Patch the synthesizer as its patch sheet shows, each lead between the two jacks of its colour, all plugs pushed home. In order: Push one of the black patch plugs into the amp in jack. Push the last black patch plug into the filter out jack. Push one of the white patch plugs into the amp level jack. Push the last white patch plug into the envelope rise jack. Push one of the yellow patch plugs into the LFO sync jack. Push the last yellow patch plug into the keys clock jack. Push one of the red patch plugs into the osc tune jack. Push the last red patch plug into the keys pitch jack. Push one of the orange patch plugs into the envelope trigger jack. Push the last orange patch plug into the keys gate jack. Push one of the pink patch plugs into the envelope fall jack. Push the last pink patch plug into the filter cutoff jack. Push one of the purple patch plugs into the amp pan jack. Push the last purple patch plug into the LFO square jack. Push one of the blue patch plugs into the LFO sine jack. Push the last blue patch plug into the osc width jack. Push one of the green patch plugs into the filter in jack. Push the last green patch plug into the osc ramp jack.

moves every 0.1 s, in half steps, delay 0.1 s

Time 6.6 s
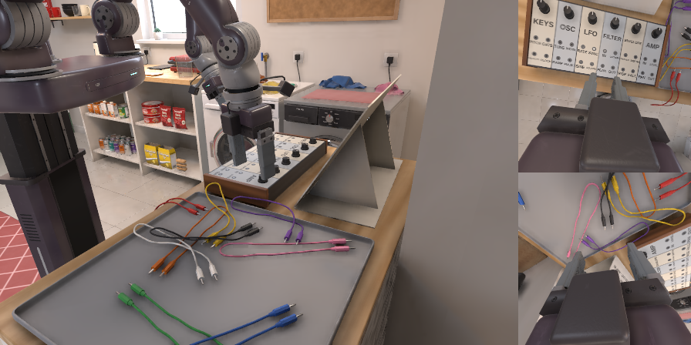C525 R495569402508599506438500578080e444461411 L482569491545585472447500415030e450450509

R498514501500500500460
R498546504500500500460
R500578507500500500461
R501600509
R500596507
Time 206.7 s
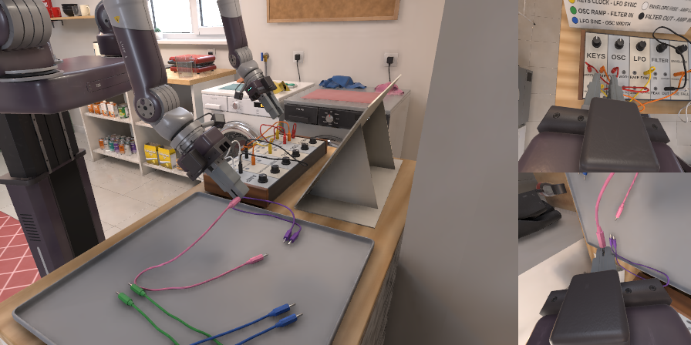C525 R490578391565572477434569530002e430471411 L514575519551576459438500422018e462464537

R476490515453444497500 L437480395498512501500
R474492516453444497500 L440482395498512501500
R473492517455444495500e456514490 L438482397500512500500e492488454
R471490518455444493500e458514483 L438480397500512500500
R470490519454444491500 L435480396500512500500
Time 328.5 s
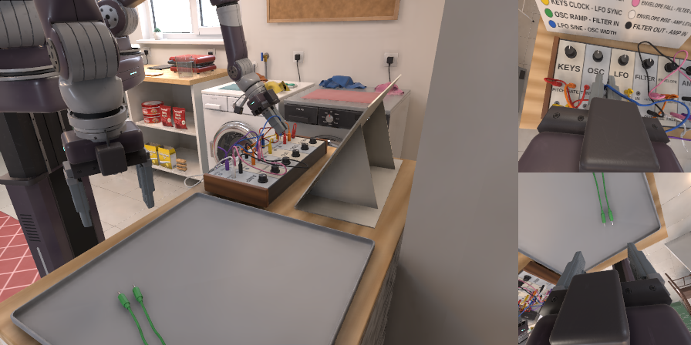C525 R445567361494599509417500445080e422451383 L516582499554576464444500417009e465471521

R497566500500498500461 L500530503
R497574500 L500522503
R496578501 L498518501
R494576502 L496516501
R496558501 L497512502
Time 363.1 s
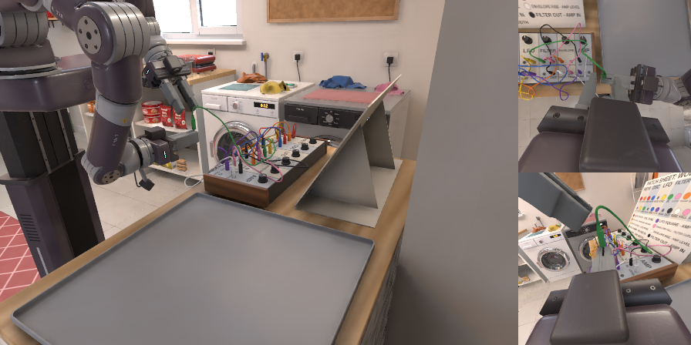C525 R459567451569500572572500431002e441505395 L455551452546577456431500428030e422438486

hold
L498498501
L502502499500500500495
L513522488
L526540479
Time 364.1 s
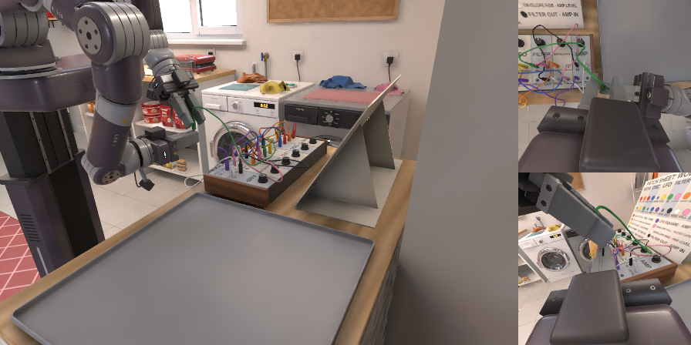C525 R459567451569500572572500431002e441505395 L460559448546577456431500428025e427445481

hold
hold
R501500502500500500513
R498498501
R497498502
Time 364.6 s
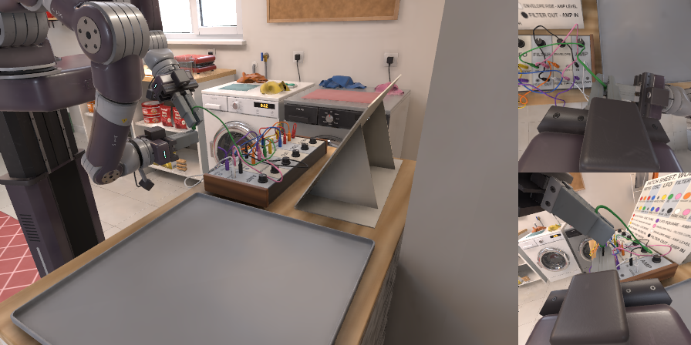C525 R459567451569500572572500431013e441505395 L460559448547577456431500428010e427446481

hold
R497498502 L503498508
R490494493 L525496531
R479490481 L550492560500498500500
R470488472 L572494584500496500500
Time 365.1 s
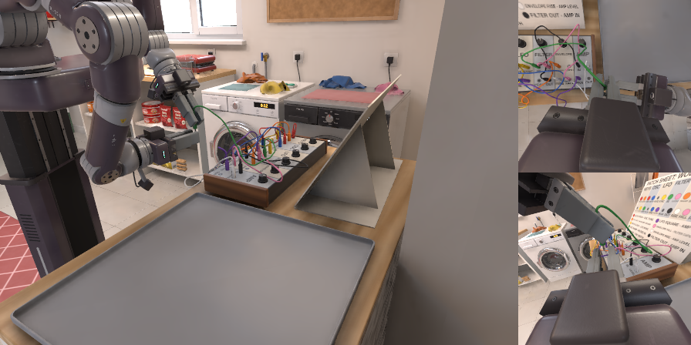C525 R458567450569500572572500431015e440504393 L462559450547577456431500428010e429445483

R465486468500498500540 L583498598500494500500
R463484465500498500540 L589500606500494497500
R463482465500500500537 L590502608500492497500
R463482465 L587502608500490497500
R463484465 L589500606502490499500
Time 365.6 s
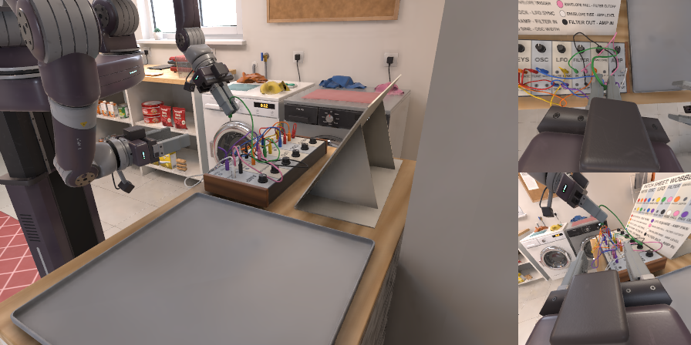C525 R449563441569500572572500431070e428501378 L483558474548576457434499425010e444446503

R463484465 L590500608502492499500
R464484467 L590504608502492499500
R471488474 L586516606500490497500
R481492484 L575534598500490497500
R491496491 L548572577502492499500
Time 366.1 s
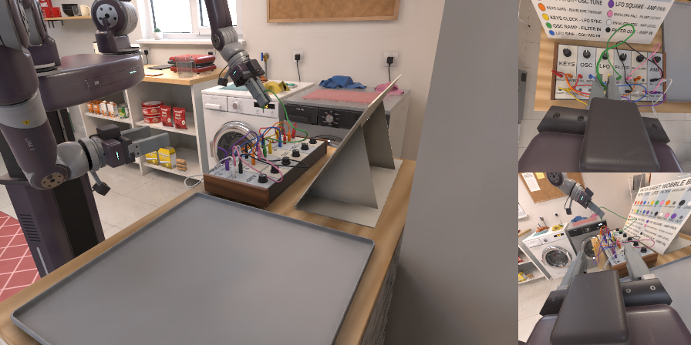C525 R441560432570500572572500430070e411497366 L505560500551576460439499421010e455450524

L520600552502494499500
R498498501 L501594526
L493566510500496497500
L492532503
hold
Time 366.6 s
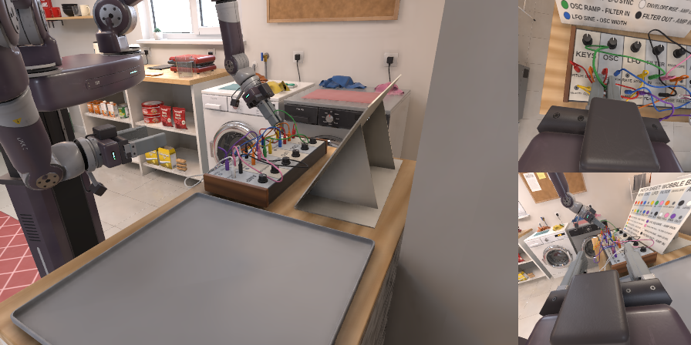C525 R440560431569500572572501431070e409496365 L511581512553576462442500418010e464469533

hold
hold
hold
hold
hold
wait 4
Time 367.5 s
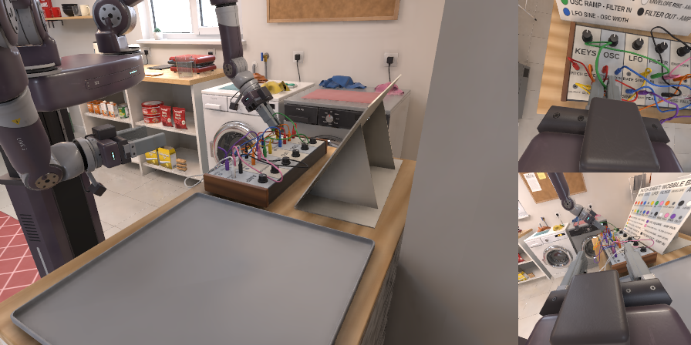C525 R440560431569500572572500431070e409496365 L511582512554576463443500418010e464470532

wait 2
L509496491
L517496483
L514506485
L505518494
L498522501
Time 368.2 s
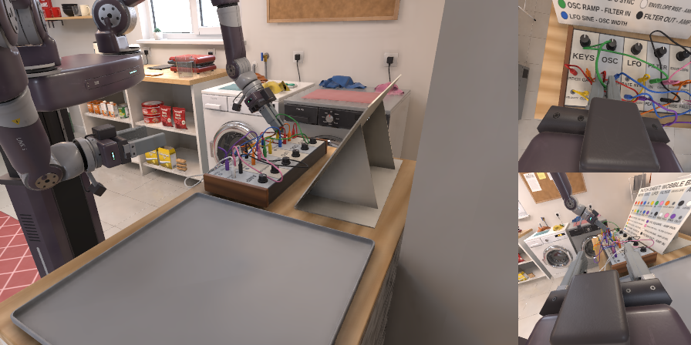C525 R440560431569500572572501431070e410496365 L514583510554576463443500418010e465471530

R498498501 L496518505
L490510510
L484506512
L484502509
L489502505
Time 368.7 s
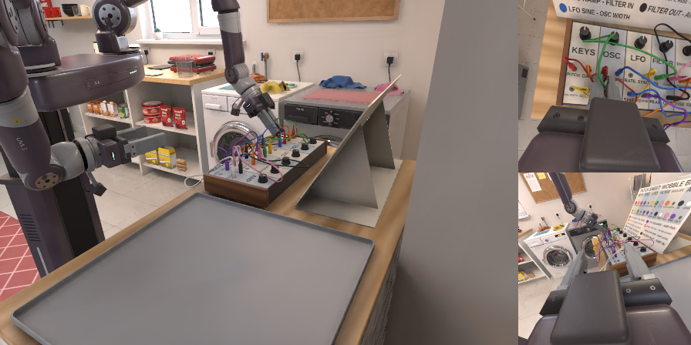C525 R440560431569500572572500431070e409496365 L512586511554576463443500418010e466475531

L493504505
L497506502
L498512501
L498516501
hold
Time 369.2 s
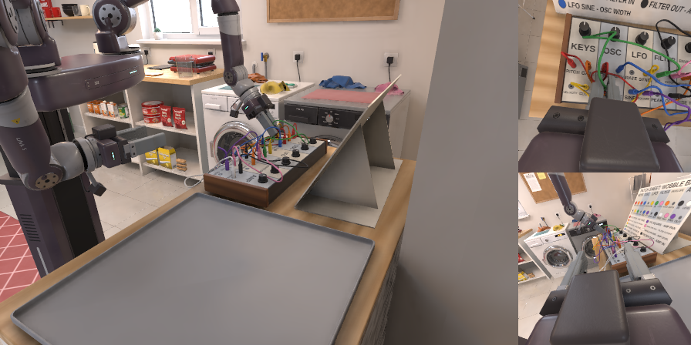C525 R440560431569500572572501431070e409496365 L511588512554575463443500418010e466476532

hold
L500504500
hold
hold
hold
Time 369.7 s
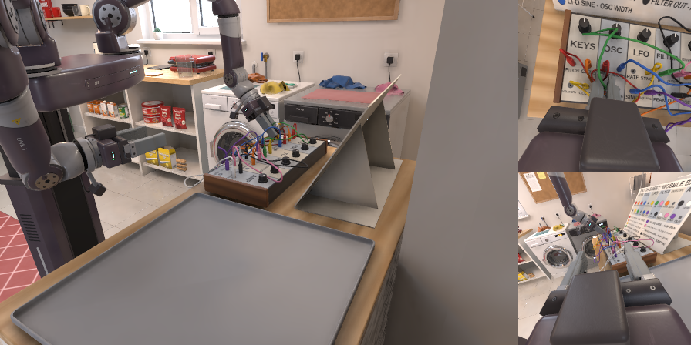C525 R440560431569500572572501431070e410496365 L511590512554576463443500418010e466478532

L500488500
L500476500
L502464499
L502462496
L507458495
L508458494
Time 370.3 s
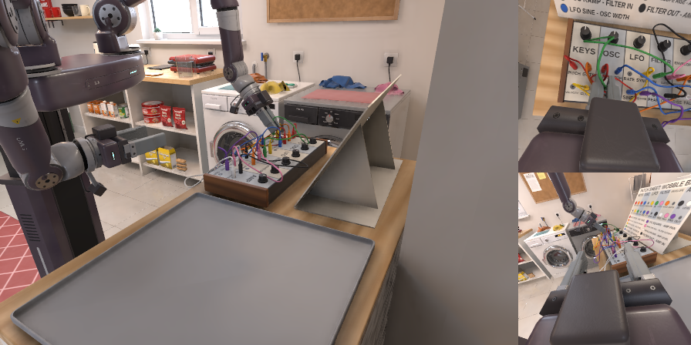C525 R440560431569500572572500431070e409496365 L511584511554576463443500418010e465472532

L510460493
L508468494
L505478497
L503488498
hold
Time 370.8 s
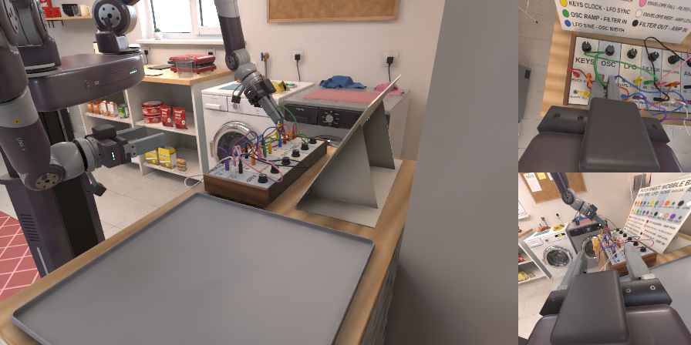C525 R440560431569500572572501431070e409496365 L514576510554576463443500418010e463465530

hold
hold
L490506507
L482514513
L480522514
L485526510
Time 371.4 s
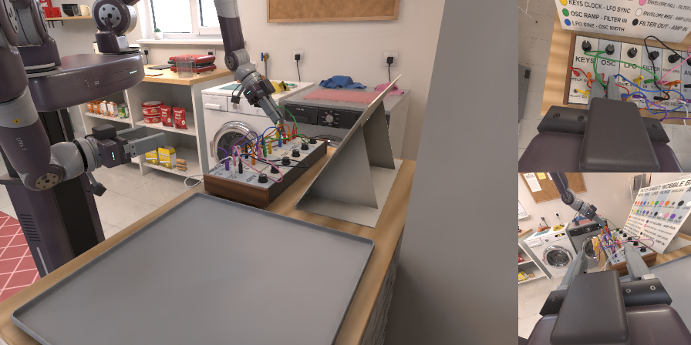C525 R440560431569500572572501431070e409496365 L512576510554576463443500418010e463465531

L493524505
L497520502
L498512501
hold
hold
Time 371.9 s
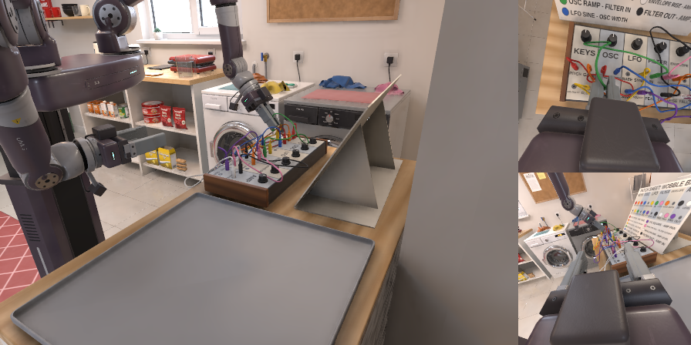C525 R440560431569500572572501431070e409496365 L511582512554576463443500418010e464470532

hold
hold
L497510502
L497522502
L497526502
L498522501
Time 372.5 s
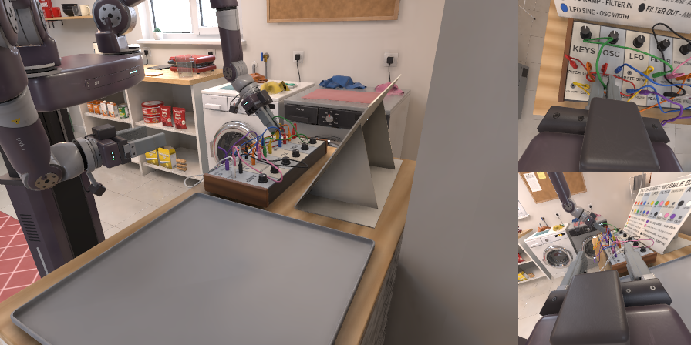C525 R440560431569500572572501431070e409496365 L511585512554576463443500418010e465473532

L498518501
L498516501
L498512501
hold
hold
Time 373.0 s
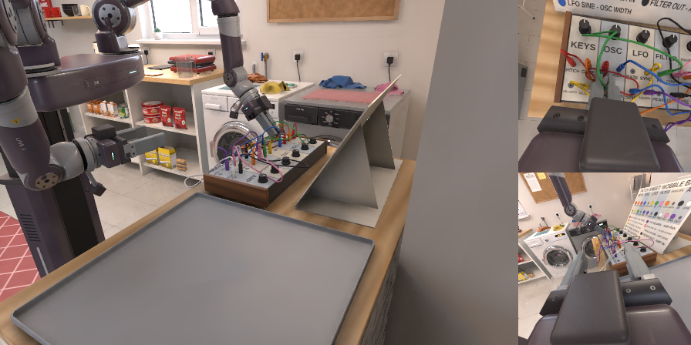C525 R440560431569500572572500431070e409496365 L511589512554575463443500418010e466477532

hold
L498510501
L497516502
L497520502
L497524502
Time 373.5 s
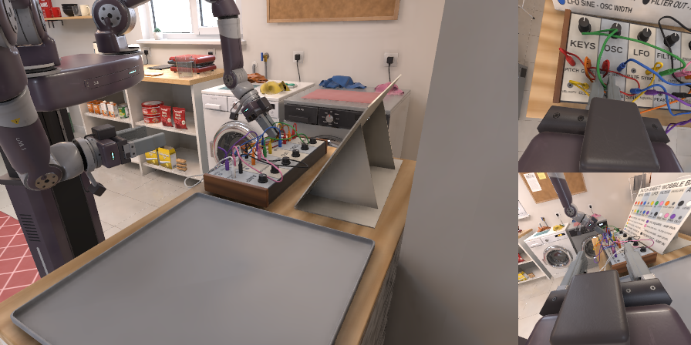C525 R439559431569500572572500431070e410496365 L511590512554575462443500418010e466478533

hold
L497518502
L498508501
L498500501
L498498501
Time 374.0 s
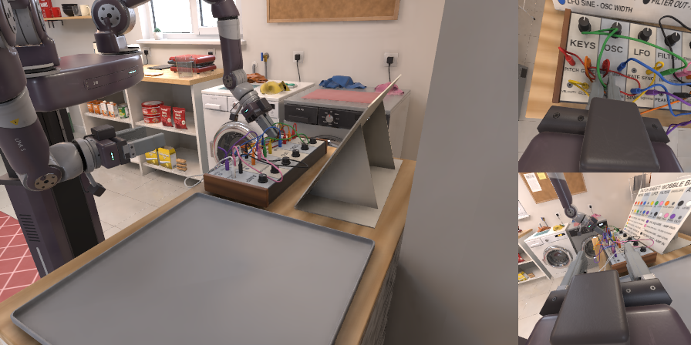C525 R440560431569500572572501431070e410497365 L511591512554575463443501418010e467479533

hold
hold
L497498502500500500510
L497498502500500500508
hold
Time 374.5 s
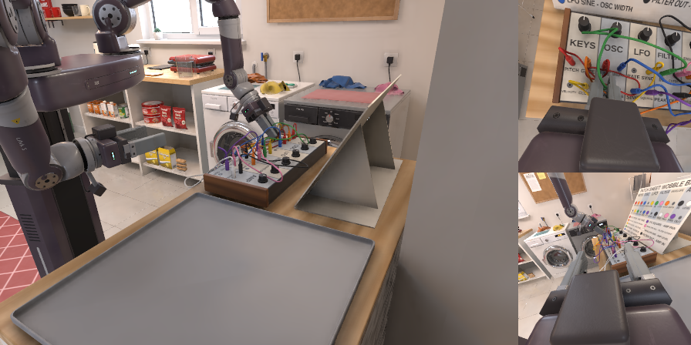C525 R440560431569500572572501431070e409496365 L511591512554576463443500418020e466479532

hold
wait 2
L499500498500502500500
L499500498500516500500
L499500498500530500500
L498504501500536500500
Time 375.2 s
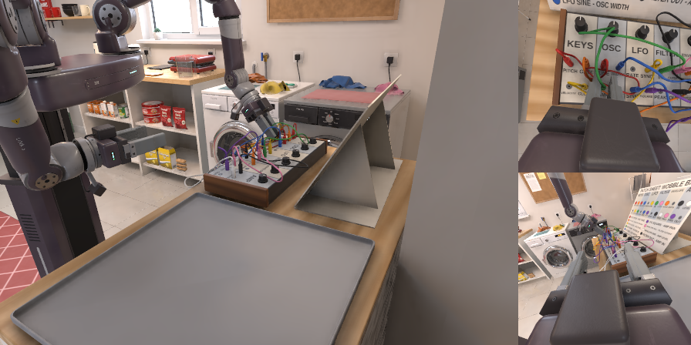C525 R440560431569500572572501431070e409496365 L510591511551576459437500422018e467479533

L497508502500532500500
L495508503500520500500
L497508502
L497508500
L496508501
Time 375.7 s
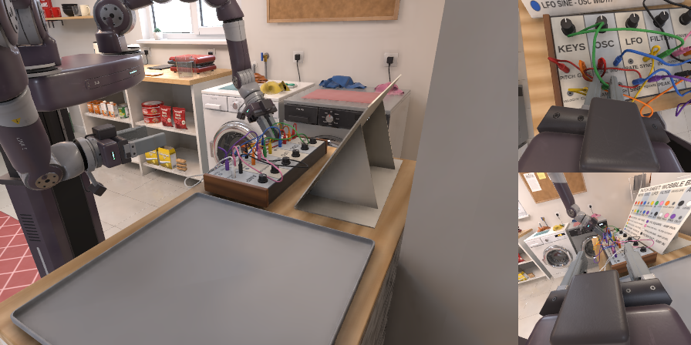C525 R440559431569500572572500431070e409496365 L510592512542575450423500436018e468481538

L493508505
L490508510
L487508512
L485506513
L485506510
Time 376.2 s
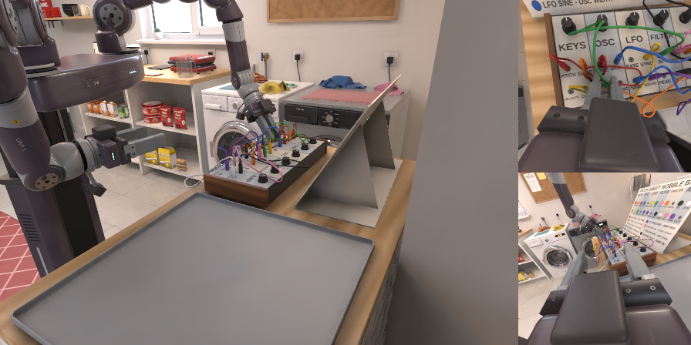C525 R440560431569500572572501431070e410496365 L509592513543575450423501436018e468482539

L489506508
hold
hold
hold
L497498500
L497492500501500502500
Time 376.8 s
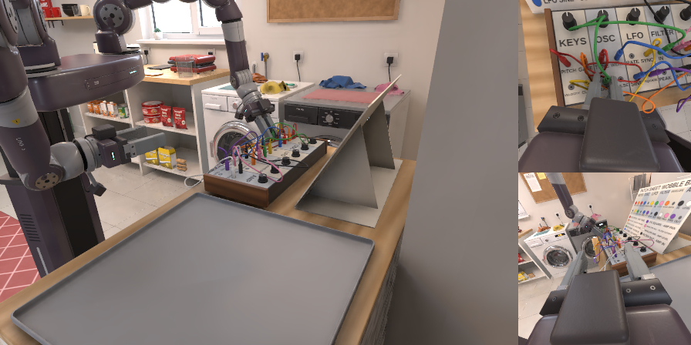C525 R440560431569500572572501431070e409496365 L508592514543575450424500435018e467482540

L500490497
L502490496
hold
hold
hold
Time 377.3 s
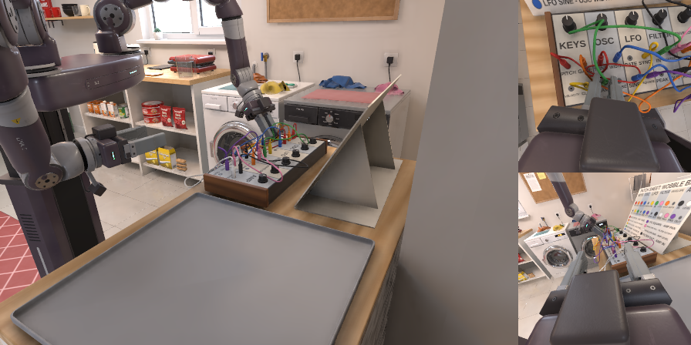C525 R440560431569500572572500431070e409496365 L509591513542576450424500436018e467480539

L498498501500500500482
hold
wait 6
L498500501
L498504501
L498510501
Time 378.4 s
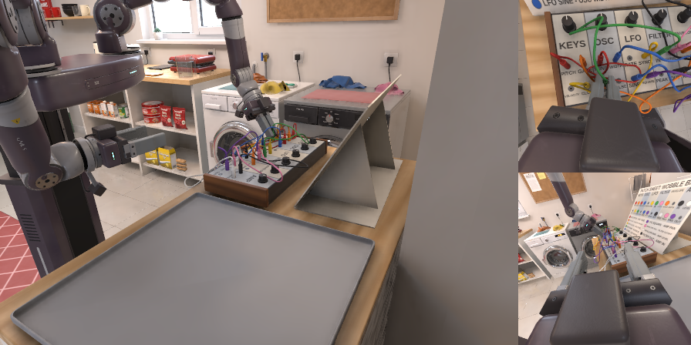C525 R440559431569500572572500431070e409496365 L509591513542576450424500436009e467480539

L498518501
L498518501
hold
L498508501
L498498501
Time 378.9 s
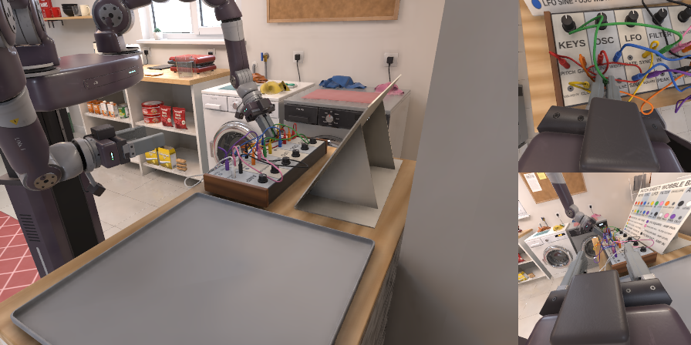C525 R439560431569500572572500431070e410496365 L509592513543575450423500436009e467481539

L498492501
hold
L498492501
hold
hold
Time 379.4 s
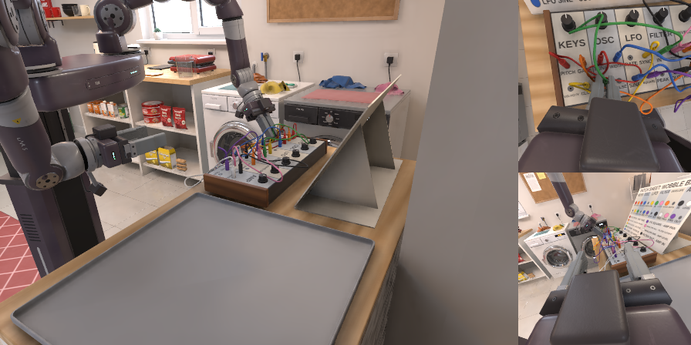C525 R440560431569500572572501431070e409496365 L509592513542576450424500436009e467480539

hold
hold
L498490501
hold
hold
hold
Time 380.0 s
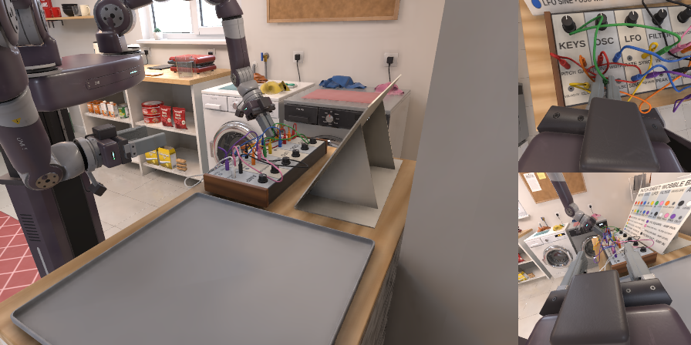C525 R440560431569500572572501431070e409496365 L509591513542576450424500436009e467479539

L497506502
L495514503
L495518503
L497514502
L497504502
L496498501501500502510
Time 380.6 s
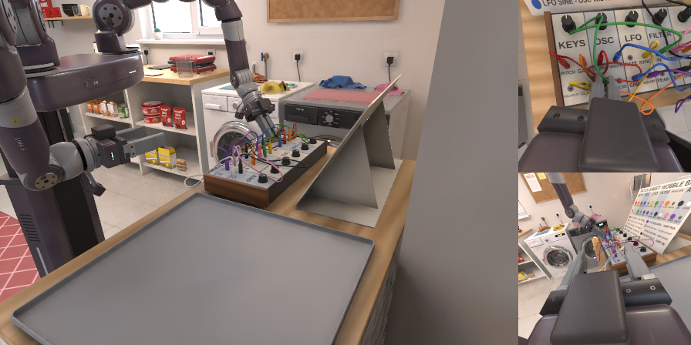C525 R439560431569500572572500431070e410496365 L508592513543575449423500436009e467481540

L496498501501500502508
hold
hold
L497498500
hold
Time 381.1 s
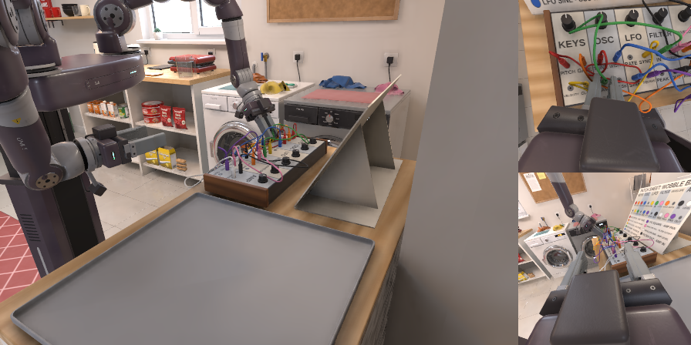C525 R440560431569500572572500431070e409496365 L508592513542576450423500436017e467480539

hold
L502494499
L505490497
L507490493
L506496491
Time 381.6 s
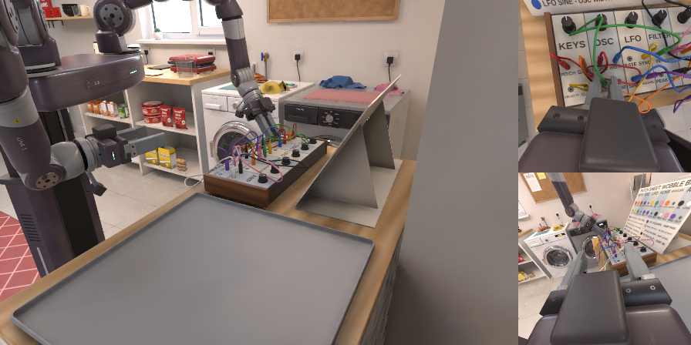C525 R440560431569500572572500431070e409496365 L509591513542576450423500436017e467480539

L503498493
L500498497
hold
hold
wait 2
L497500500
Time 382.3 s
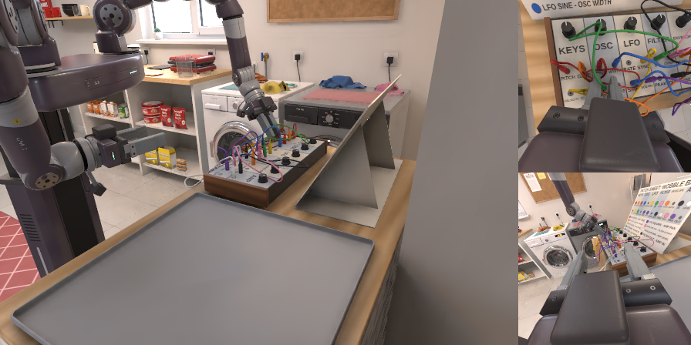C525 R440560431569500572572500431070e409496365 L510590511542576450423500436017e467479537

L497502500
hold
hold
hold
L498500501500500500483
hold
